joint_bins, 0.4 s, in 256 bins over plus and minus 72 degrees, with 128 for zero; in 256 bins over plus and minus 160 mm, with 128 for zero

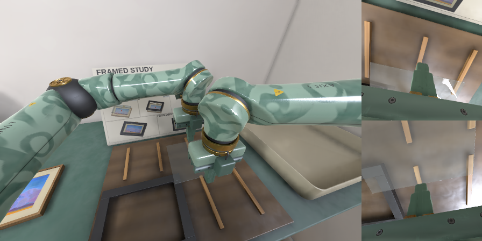R joints 131 15 -97 110 -101 99 -148, 446 -8 63, -2 0 -100, 51 -86 -1, 0. L joints 120 21 -89 90 -122 116 61, 579 70 64, 3 2 -100, 51 -86 0, 0. Torso joints 124. Base. Camera 261 20 368, 79 21 -58, 26 -97 0

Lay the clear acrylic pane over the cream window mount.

128 128 128 129 128 128 128 0 128 128 128 128 128 128 128 0 128 113 145 143
